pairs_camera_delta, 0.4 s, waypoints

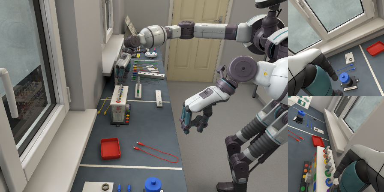R -134 -95 1386, -11 92 38, -46 29 -84, 9, tips 22 37 153, 23 78 154, 9 54 93. L 174 114 786, -5 88 47, 96 -9 26, 15, tips 22 -34 153, 23 -83 155, 9 -54 93. Base. Camera 777, 4 -88 -48

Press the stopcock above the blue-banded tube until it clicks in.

R: position x=-2 y=+26 z=+18 rotation rx=+1.9 ry=+0.6 rz=-1.1 grip=+1 thumb thumb_x=+0 thumb_y=+0 thumb_z=+0 index index_x=+0 index_y=+2 index_z=+2 middle middle_x=+0 middle_y=+0 middle_z=+0 | L: position x=-5 y=+1 z=+1 rotation rx=+0.0 ry=+0.1 rz=-0.2 grip=-1 thumb thumb_x=+0 thumb_y=+0 thumb_z=+0 index index_x=+0 index_y=+0 index_z=+0 middle middle_x=+0 middle_y=+0 middle_z=+0 | base forward=+0 left=+0 turn_left=+0.0
